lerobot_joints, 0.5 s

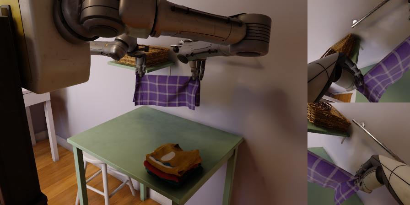R joints 65 52 -81 106 35 -49 67, 708 -122 329, 10 4 -99, 92 38 11, 0, tips 18 49 132, 25 63 135, 7 61 135, -11 53 130. L joints 53 38 -71 123 20 -109 104, 593 111 330, 11 5 -99, -92 -37 -12, 0, tips 18 -45 133, 22 -60 136, 6 -57 135, -11 -58 130. Torso joints 905. Base. Camera -317 -717 662, 72 59 -36, 64 -77 0
{"right_j1.pos": 65.5, "right_j2.pos": 52.3, "right_j3.pos": -80.5, "right_j4.pos": 106.1, "right_j5.pos": 34.7, "right_j6.pos": -49.4, "right_j7.pos": 66.7, "right_grip.pos": 0, "right_thumb_x.pos": 18.4, "right_thumb_y.pos": 48.8, "right_thumb_z.pos": 132.1, "right_index_x.pos": 25.0, "right_index_y.pos": 62.7, "right_index_z.pos": 135.4, "right_middle_x.pos": 6.7, "right_middle_y.pos": 60.6, "right_middle_z.pos": 135.2, "right_ring_x.pos": -11.4, "right_ring_y.pos": 52.6, "right_ring_z.pos": 130.1, "left_j1.pos": 53.3, "left_j2.pos": 38.3, "left_j3.pos": -70.9, "left_j4.pos": 123.1, "left_j5.pos": 19.7, "left_j6.pos": -108.6, "left_j7.pos": 104.4, "left_grip.pos": 0, "left_thumb_x.pos": 17.7, "left_thumb_y.pos": -45.0, "left_thumb_z.pos": 133.4, "left_index_x.pos": 21.7, "left_index_y.pos": -59.5, "left_index_z.pos": 135.8, "left_middle_x.pos": 5.6, "left_middle_y.pos": -56.7, "left_middle_z.pos": 135.0, "left_ring_x.pos": -11.4, "left_ring_y.pos": -57.5, "left_ring_z.pos": 129.7, "t1.pos": 905.4, "forward.pos": 0.0, "left.pos": 0.0, "turn_left.pos": 0.0}

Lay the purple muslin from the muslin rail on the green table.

{"right_j1.pos": 66.1, "right_j2.pos": 43.5, "right_j3.pos": -83.1, "right_j4.pos": 95.9, "right_j5.pos": 36.7, "right_j6.pos": -46.0, "right_j7.pos": 62.3, "right_grip.pos": 0, "right_thumb_x.pos": 20.4, "right_thumb_y.pos": 70.6, "right_thumb_z.pos": 121.2, "right_index_x.pos": 22.1, "right_index_y.pos": 45.4, "right_index_z.pos": 128.2, "right_middle_x.pos": 6.2, "right_middle_y.pos": 51.8, "right_middle_z.pos": 131.1, "right_ring_x.pos": -11.4, "right_ring_y.pos": 51.9, "right_ring_z.pos": 130.1, "left_j1.pos": 48.7, "left_j2.pos": 40.9, "left_j3.pos": -71.6, "left_j4.pos": 120.8, "left_j5.pos": 18.1, "left_j6.pos": -104.2, "left_j7.pos": 106.5, "left_grip.pos": 0, "left_thumb_x.pos": 20.7, "left_thumb_y.pos": -70.9, "left_thumb_z.pos": 121.1, "left_index_x.pos": 21.2, "left_index_y.pos": -40.6, "left_index_z.pos": 127.7, "left_middle_x.pos": 6.1, "left_middle_y.pos": -49.3, "left_middle_z.pos": 131.5, "left_ring_x.pos": -11.4, "left_ring_y.pos": -57.4, "left_ring_z.pos": 129.6, "t1.pos": 905.5, "forward.pos": -0.1, "left.pos": 0.0, "turn_left.pos": 0.0}
